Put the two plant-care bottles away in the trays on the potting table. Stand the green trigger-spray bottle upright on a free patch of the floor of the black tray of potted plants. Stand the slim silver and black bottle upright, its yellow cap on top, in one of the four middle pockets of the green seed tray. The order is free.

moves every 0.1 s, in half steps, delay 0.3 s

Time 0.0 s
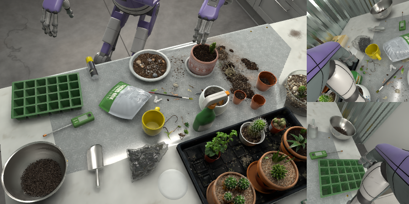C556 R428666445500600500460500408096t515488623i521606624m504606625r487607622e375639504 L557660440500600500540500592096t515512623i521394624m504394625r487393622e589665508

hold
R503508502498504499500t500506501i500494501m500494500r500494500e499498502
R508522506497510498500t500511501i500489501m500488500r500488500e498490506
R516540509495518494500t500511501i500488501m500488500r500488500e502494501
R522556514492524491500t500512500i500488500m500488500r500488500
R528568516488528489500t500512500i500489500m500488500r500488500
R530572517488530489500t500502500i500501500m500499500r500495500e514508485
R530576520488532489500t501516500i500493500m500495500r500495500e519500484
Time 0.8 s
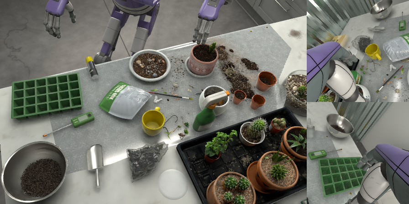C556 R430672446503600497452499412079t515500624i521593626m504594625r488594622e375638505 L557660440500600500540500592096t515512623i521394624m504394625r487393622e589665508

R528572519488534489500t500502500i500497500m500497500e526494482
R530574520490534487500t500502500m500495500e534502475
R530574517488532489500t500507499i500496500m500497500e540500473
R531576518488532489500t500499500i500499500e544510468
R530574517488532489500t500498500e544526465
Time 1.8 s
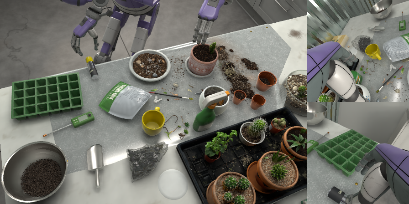C556 R446710454513595471413497452055t515512625i521582626m504582625r488583622e390646492 L557660440500600500540500592096t515512623i521394624m504394625r487393622e589665508

hold
R500504500
hold
Rm500499500
R497512498t500505500i500496500m500495500r500495500
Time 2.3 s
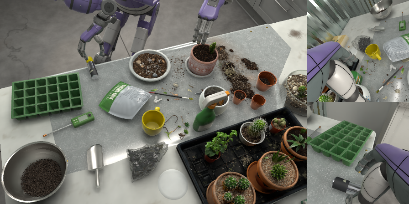C556 R449718456514593465407500464055t515512625i521582626m504582625r488583622e397650488 L557660440500600500540500592096t515512623i521394624m504394625r487393622e589664508

R489530494
R483552492t500501500i500499500m500499500
R480568493t500513498i500493499m500496499
R486568495t499500500i500499500m500499500
R492554497t500509498i500493499m500497499
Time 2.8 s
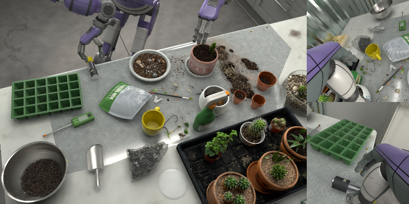C556 R448722455514593465407500463048t515516625i521579626m504578625r488579622e397652488 L557660440500600500540500592096t515512623i521394624m504394625r487393622e589664508

R498532499t500495500i500502500m500501500
R500514500
Rt500494501
hold
Rt500500501r500499500
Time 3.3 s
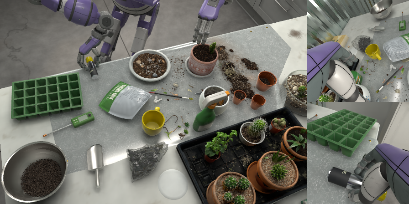C556 R445735454514593465407500463040t515520624i521575625m504576625r488578622e396660487 L557660440500600500540500592096t515512623i521394624m504394625r487393622e589664508

Rt500505500i500495500m500496500r500495500
Rt500506500r500495500
Rt500505500i500495500m500496500r500495500
Rt500504500i500495500m500496500r500495500
Rt500504500i500495500m500496500r500495500
Rt500504500i500495500m500496500r500495500
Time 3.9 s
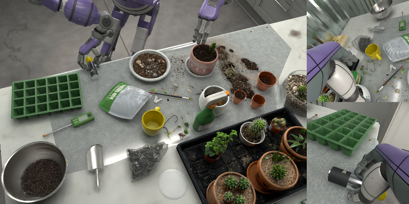C556 R445735455514593465407500463037t515521624i521573625m504573625r488574622e396660487 L557660440500600500540500592096t515512623i521394624m504394625r487393622e589664508

Rt500505500i500499500m500496500r500495500
Rt500500499i500501500m500496500r500494500
Rt500507498i500496499m500499500r500498499
Rt501520494i500489497m500497498r500497499
Rt502531490i499483495m500494497r500496499
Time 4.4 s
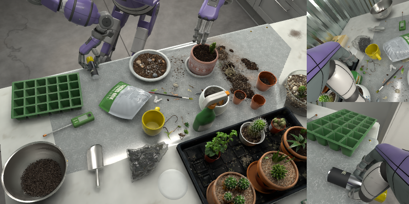C556 R445735455514593465407500463029t515524625i521569626m504568625r488567622e396660487 L557660440500600500540500592096t515512623i521394624m504394625r487393622e589664508

Rt502532489i499482495m500492497
Rt502530489r501495498
Ri500481494r501494498
hold
Rr501495499
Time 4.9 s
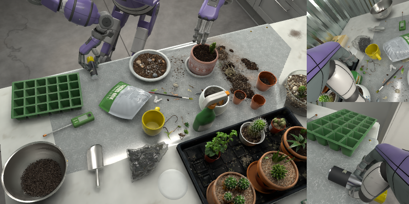C556 R445735454514593465407500463026t516527624i521568626m504567625r487566622e396660487 L557660440500600500540500592096t515512623i521394624m504394625r487393622e589664508

hold
R500488500502498504500
R500468500506494509500
R501446496510488517500
R499430492513482522500
R494430488516480525500t500529489
R489442482517480528500
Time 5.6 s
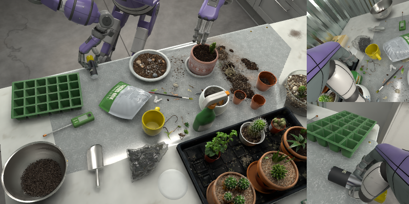C556 R445733455512594467408498462026t516527624i521568625m504567625r488566622e397658487 L557660440500600500540500592096t515512623i521394624m504394625r487393622e589664508

R487454478518480529500
R485462476518478529500
R484464475517478528500
R484468475517478528500
R482472474517478528500
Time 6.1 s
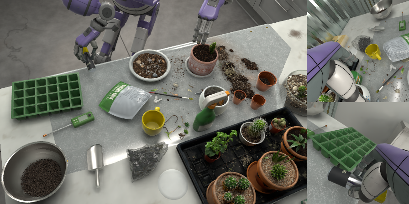C556 R443718452495598481417485446026t516527624i521568625m504567625r488566622e400645488 L557660440500600500540500592096t515512623i521394624m504394625r487393622e589664508

R480476473518478529500e510484503
R480480470517480528500e503500500
R478482469517480528500e500508497
R477486468516478529500e500508497
R474488468516478529500e500508497
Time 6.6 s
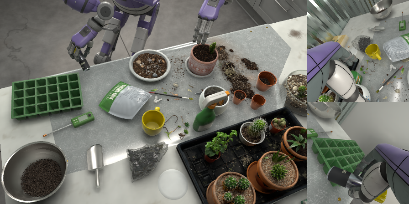C556 R437710445473596494435477428026t516527624i521568625m504567625r488566622e403638490 L557660440500600500540500592096t515512623i521394624m504394625r487393622e589664508

R474492468517478528500e498514496
R472494464517478528500e496518495
R472496464517478528500e497510498
R472498464517478528500e495516496
R472500464518478529500e498516496
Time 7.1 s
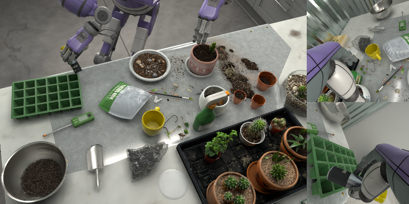C556 R430706437450587501456475414026t516527624i521568625m504567625r488566622e402640489 L557660440500600500540500592096t515512623i521394624m504394625r487393622e589665508

R471502466517478530500e498516496
R471504466516478529500t499529489r500494498e498516496
R472506467517478528500e495518496
R474508468517478528500e492522497
R473512470517478528500e494526495
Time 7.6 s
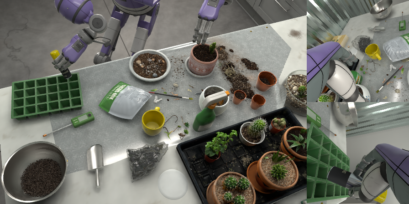C556 R422705428430571502479482404026t516527624i521568625m504567625r488566622e402644488 L557660440500600500540500592096t515512623i521394624m504394625r487393622e589665508

R475516474517480528500e497516498
R476520475517480528500e498518496
R481518478513482522500e497520498
R486518485511484518500e495524496
R492512491507490510500e493516500
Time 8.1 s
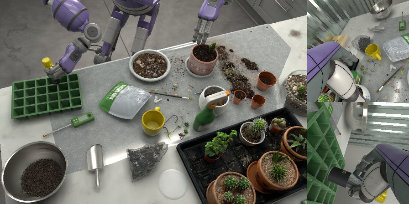C556 R414707420414551497501495400026t515526624i521567625m504567625r487566622e401650487 L557660440500600500540500592096t515512623i521394624m504394625r487393622e589665508

hold
hold
R500500500
hold
R500504500
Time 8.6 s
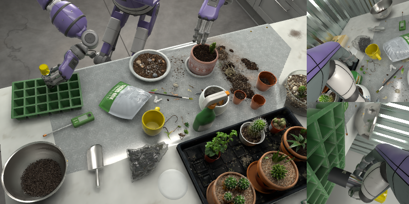C556 R411710416409540491512505401026t515526624i521567625m504567625r487566622e400654486 L557660440500600500540500592096t515512623i521394624m504394625r487393622e589664508

R500512500
R500518500502500501500
R500518500
R502516501
R502518501
R500522500e498520499
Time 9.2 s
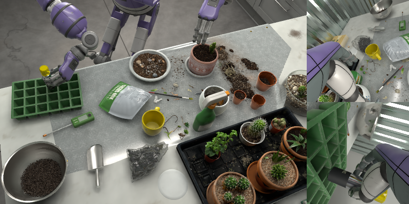C556 R411712416409540491512505401026t515526624i521567625m504567625r487566622e400655486 L557660440500600500540500592096t515512623i521394624m504394625r487393622e589664508

R500528500e496530499
R500532500e496536499
R500534500e498536499
R500530500e500526500
R500526500e503518500
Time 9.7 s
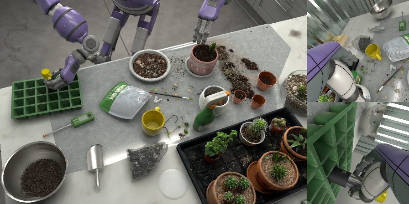C556 R411718416409540491512505401026t515526624i521567625m504567625r487566622e400660486 L557660440500600500540500592096t515512623i521394624m504394625r487393622e589664508

R500516500e503508500
hold
R500502500
hold
Rt499528490i499482494m501493498
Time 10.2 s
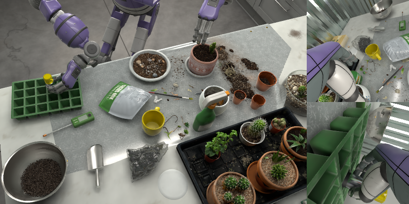C556 R411725416409540491512505401026t515526624i521567625m504567625r487566622e401666485 L557660440500600500540500592096t515512623i521394624m504394625r487393622e589665508

Rt499514497i499491498m501497499r500497499
Rt501500500i501500500m499500500r500501500
Rt500499500i501501500m499501500
Rt500499500i500502500m500502500r500502500
Rt500499500i500502500m500502500r500502500
Rt500498500i500503500m500503500r500503500
Rt500491499i500508500m500509500r500510500
Rt500492500r500510500
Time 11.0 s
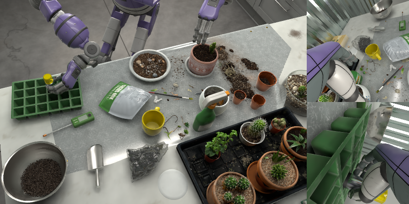C556 R411725416409540491512505401031t515524625i521570626m504569625r487568622e401666485 L557660440500600500540500592096t515512623i521394624m504394625r487393622e589665508

hold
hold
hold
hold
R512494501
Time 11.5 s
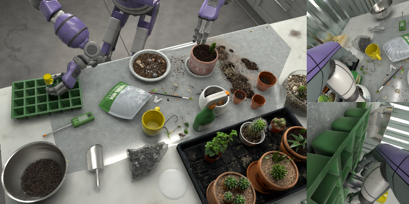C556 R411725416409540491512505401048t515515625i521578626m504578625r487579622e401666485 L557660440500600500540500592096t515512623i521394624m504394625r487393622e589665508

R528486503e506510499
R549468504e512524497
R565452506e517528498
R577434508e529518494
R576424509e539496492
R564432508
R551442506
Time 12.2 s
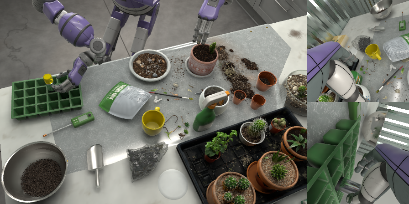C556 R420719417409540491512505401048t515515625i521578626m504578625r487579622e403669485 L557660440500600500540500592096t515512623i521394624m504394625r487393622e589665508

R532466504
R514484501
hold
hold
L506502489501496506500t500497501i500503501m500503500r500503500
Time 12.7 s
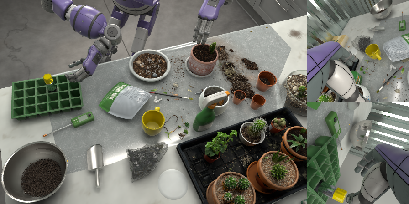C556 R434704419409540491512505401048t515515625i521578626m504578625r487579622e412666483 L557660440500600500540500592096t515512623i521394624m504394625r487393622e589664508

L513506480500490513500t500492501i500508501m500509500r500509500
L522510467500484520500t500488501i500511501m500512500r500512500
L530512460499482524500t500488500i500512500m500512500r500512500
L535514454500478527500t500489500i500511500m500512500r500512500
L536514452500476530500t500489500i500511500m500512500r500512500
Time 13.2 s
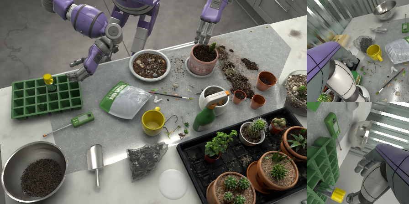C556 R435703419409540491512505401048t515515625i521578626m504578625r487579622e412665483 L558661437494600500535502593090t515506624i521401626m504400625r488400622e589665508

L533514452500476530500i500503500m500502500r500506500
L533514452500476530500t501476497i500511499m500505499r500504500
L533516452498476529500t500498500i500503500m500503500
L533516452498476529500t501485498i500511499m500509499
L535516454500476530500t499509501i500497500m500501500
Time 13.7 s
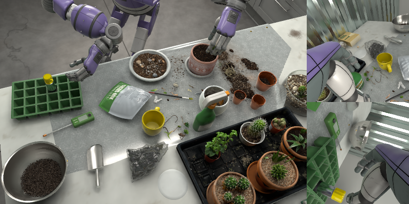C556 R435703419409540491512505401048t515515625i521578626m504578625r487579622e412665483 L565664425469595497515508599059t515489624i521416626m504415625r488416622e589666509

L533516452500478530500
L533516452498478529500m500497501
L532516454498476529500
L532518454500476530500
L532518454500476530500
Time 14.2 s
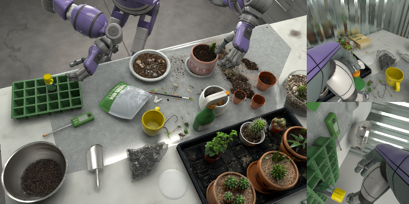C556 R435703419409540491512505401048t515515625i521578626m504578625r487579622e412665483 L573668412446584489493509599051t515486624i521419625m504419625r488418622e589667506

L532516454500476527500
L531514458500478527500
L526512465500482523500
L518510473501486516500
L508506486500492507500
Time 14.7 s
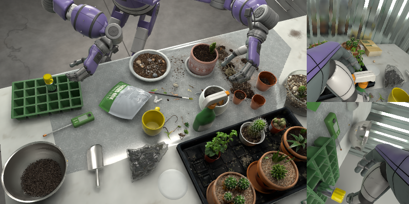C556 R435703419409540491512505401048t515515625i521578626m504578625r487579622e412665483 L581671400430568476471504596054t515487625i521418625m504418626r488418622e588667502

hold
hold
hold
L488508489t500494500i500505500m500505500r500505500
L476516475
L461528456i500505500m500505500r500505500
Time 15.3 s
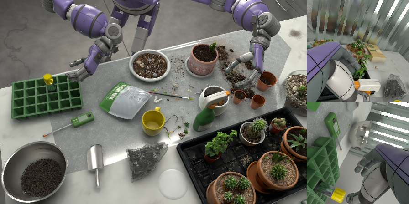C556 R435703419409540491512505401048t515515625i521578626m504578625r487579622e412665483 L584673395426560470463500593054t515488625i521418625m504418626r488418622e587667499

L454538448t501495499m500502499
L452548454t501483497i500509499m500505499
L458552469t500496500i500503500m500502500
L469546482t500505501i500498501m500499501
L480534490
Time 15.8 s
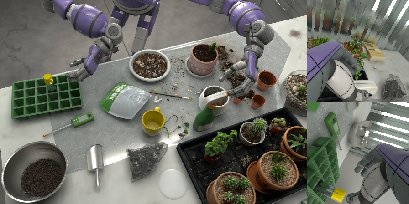C556 R435703419409540491512505401048t515515625i521578626m504578625r487579622e412665483 L577678388426560470463500593042t515481624i521424625m504424625r488423622e585666495

L490518497i500498500m500499500
hold
Lt500501500
hold
Lt500496500i500503500m500503500r500503500
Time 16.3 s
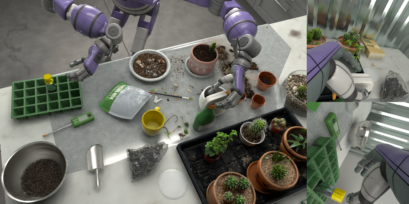C556 R435703419409540491512505401048t515515625i521578626m504578625r487579622e412665483 L570688383426560470463500593041t515480624i521425626m504425626r488424622e585667493

Lt500495500i500505500m500505500r500505500
Lt500495500i500505500m500505500r500505500
Lt500495500i500505500m500505500r500505500
Lt500496500i500505500m500505500r500505500
Lt500496500i500505500m500505500r500505500
Lt500495500i500505500m500505500r500505500
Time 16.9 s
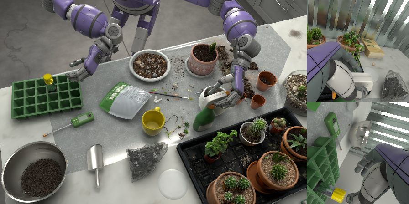C556 R435703419409540491512505401048t515515625i521578626m504578625r487579622e412665483 L570688383426560470463500593032t515477624i521429625m504429625r488428622e585667493

Lt500495500i500505500m500505500r500505500
Lt500492498i500505499m500502499r500506500
Lt502473489i499515494m500507496
Lt505457478i499524489m500512494r500507498
Lt506454473i499527487m501515493r501508497
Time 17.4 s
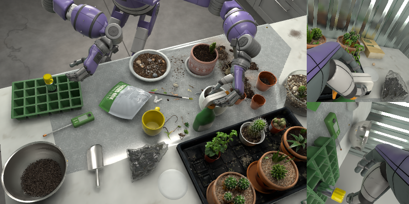C556 R435703419409540491512505401048t515515625i521578626m504578625r487579622e412665483 L570688383426560470463500593021t515472625i521436626m504436626r488436622e585667493

Li498529487m501516493r501508497
Lt506455474r501505498
Lm500517493
Li497530486
hold
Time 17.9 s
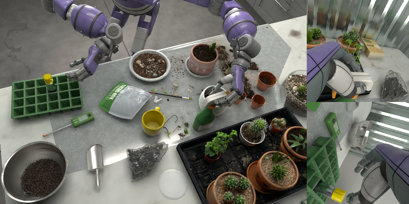C556 R435703419409540491512505401048t515515625i521578626m504578625r487579622e412665483 L569688383426560470463500593017t516468624i522436625m505436625r487442621e585667493

hold
L500500500
L500488500
L500466500500498500500
L501434498500494500500
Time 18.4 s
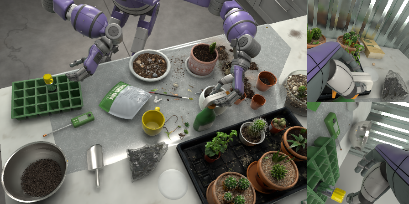C556 R435703419409540491512505401048t515515625i521578626m504578625r487579622e412665483 L570688383426560470463500593017t516468624i521436625m504436625r487442621e585667493

L503404500500488500500
Re501500498 L510410500500480500500e502486501
L520444497500470500500
L526482495500462500500
L527490490497458500500
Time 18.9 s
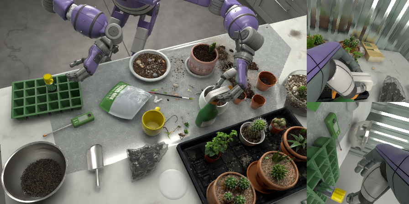C556 R435704419409540491512505401048t515515625i521578626m504578625r487579622e412665483 L570677383427560468459500591017t515468624i521436625m503436625r487443621e585666493

L527494490498460499500
L526496489498460499500
L529496482498458499500
L530498470500460500500
L531498456500460500500
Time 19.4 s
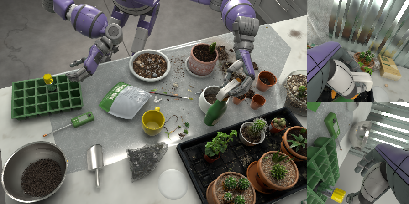C556 R435704419409540491512505401048t515515625i521578626m504578625r487579622e412665483 L576670380441560446433501574017t516468624i521436625m503436625r487443621e586665496

L532498447500458500500
L533498442498458499500
L533498442498458499500
L531508446500460497500
L527528450501464498500
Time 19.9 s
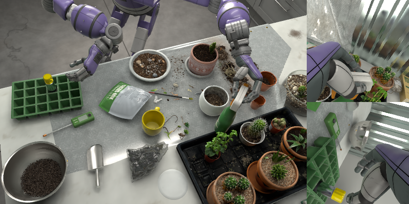C556 R435704419409540491512505401048t515515625i521578626m504578625r487579622e412665483 L585670371464560429411501546017t516468624i521436625m503436625r487443621e583663489

L520548463500472500500r501502500
L512556484
L504542498
L500520503t505456474m501517492r501504499
hold
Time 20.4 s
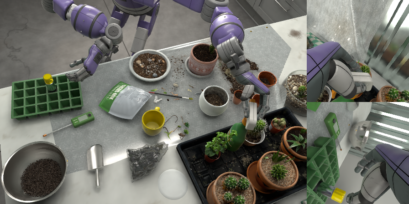C556 R435704419409540491512505401048t515515625i521578626m504578625r487579622e412665483 L593675357488560421401502516017t515468624i521436625m503436625r487442621e573662473

L499498502
Lr500502499
L500502503498500499500
L498508503496500499500
L498514503494500501500r501503499
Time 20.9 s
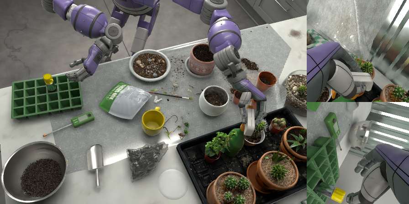C556 R435704419409540491512505401048t515515625i521578626m504578625r487579622e412665483 L594681356489560421401502515017t515468624i521436625m503436625r488442622e573663473

L499518504493500502500
L500516503
L500512503
L499504502
hold
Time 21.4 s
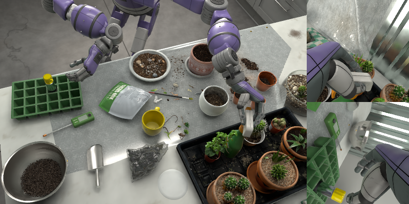C556 R435704419409540491512505401048t515515625i521578626m504578625r487579622e412665483 L593684357489557419401502515017t515468624i520436625m503436625r487442621e574664474

hold
hold
L500498500
hold
hold
hold
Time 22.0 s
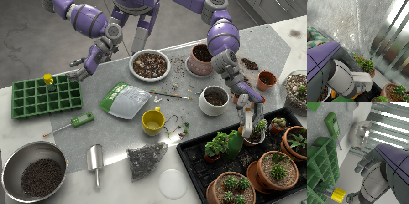C556 R435703419409540491512505401048t515515625i521578626m504578625r487579622e412665483 L593685357489556418401502515017t515468624i521436625m503436625r487442621e574664475

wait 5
Lt504463482i499525489m502515494
Lt501485495i500510497m501506498r500501500
L500500500t500501500i501500500m499500500r500499500
Lt500501500i502499500m499499500r500498500
Lt500501500i501498500m499498500r500497500
Li501498500m500498500r500497500
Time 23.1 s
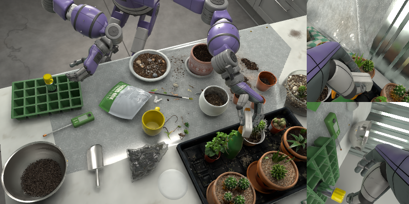C556 R435704419409540491512505401048t515515625i521578626m504578625r487579622e412665483 L593685357489556418401502515019t515470624i519436625m504436625r487442622e574664475

Lt500505500i501496500m500495500r500493500
Lt500510500i501490500m501490500r500486500
Lt500510500i500491500r500486500
Li500496500m501496500r501490500
Lr501496500
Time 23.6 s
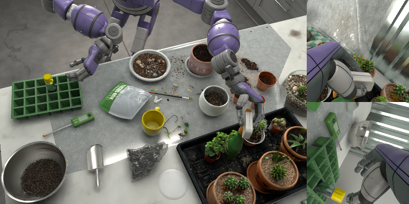C556 R435703419409540491512505401048t515515625i521578626m504578625r487579622e412665483 L593685357489556418401502515028t515474624i521431626m503430626r487436622e574664475

Lr500499500
hold
L501490506
L502476511
L500452523
L498434533
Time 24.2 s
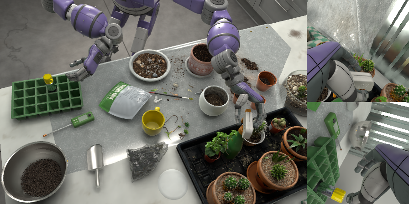C556 R435703419409540491512505401048t515515625i521578626m504578625r487579622e412665483 L593685357489556418401502515043t515482624i521425626m504424626r487424622e574664475

L482436554
L464450571
L450462583
L449472582
L454480568
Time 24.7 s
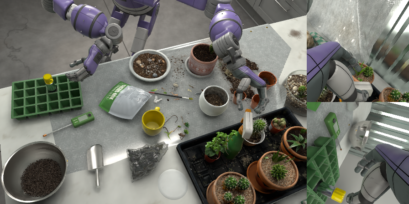C556 R435704419409540491512505401048t515515625i521578626m504578625r487579622e412665483 L591672366489556418401502514043t515482624i521425626m504424626r487424622e578663481

L466488549
L480494527
hold
hold
hold
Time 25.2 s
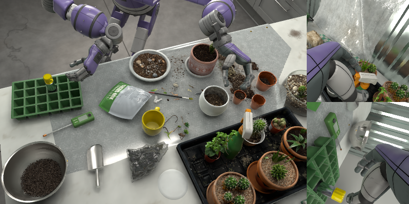C556 R435703419409540491512505401048t515515625i521578626m504578625r487579622e412665483 L581666383489556418401502514043t515482624i521425626m504424626r487424622e585665493

hold
hold
hold
hold
hold
